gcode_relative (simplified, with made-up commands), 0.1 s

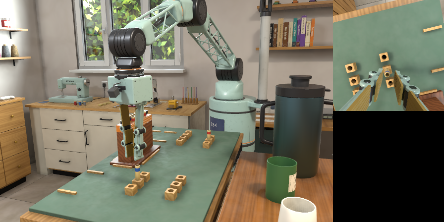R 951 472 140, -2 -1 -100, 24 -97 1, 30. Base. Camera 1356 1271 453, -54 -81 -20, -83 56 -3

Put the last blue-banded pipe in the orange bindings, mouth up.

G91 G1 X0.0 Y0.6 Z-3.4 A0.0 B-0.2 C-0.2 S29.6
